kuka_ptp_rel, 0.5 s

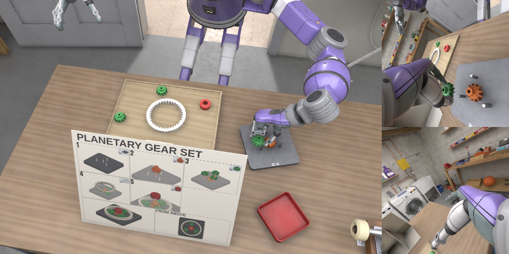R joints 57 82 17 144 -121 90 -53, 464 -306 275, 74 41 -53, 48 -88 0, 96, tips 15 -12 123, 21 106 124, 4 106 125, -13 107 122. L joints 111 54 -62 66 117 -88 -105, 596 289 74, 37 -15 -92, 35 93 -1, 19, tips 15 -21 124, 15 -67 126, 7 -44 63, -10 -41 57. Torso joints 311. Base. Camera 1100 215 905, -50 -14 -85, -27 96 0

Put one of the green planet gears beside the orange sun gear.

R: PTP_REL {A1 0.04, A2 0.11, A3 -0.10, A4 0.00, A5 0.01, A6 -0.08, A7 0.09}
L: PTP_REL {A1 -0.24, A2 -0.58, A3 0.44, A4 -3.88, A5 -0.04, A6 -2.49, A7 -4.18}
L: GRIP(4.6)
L: SET_middle({middle_x 0.0, middle_y -1.0, middle_z -0.6})
L: SET_ring({ring_x 0.0, ring_y -1.1, ring_z -1.1})
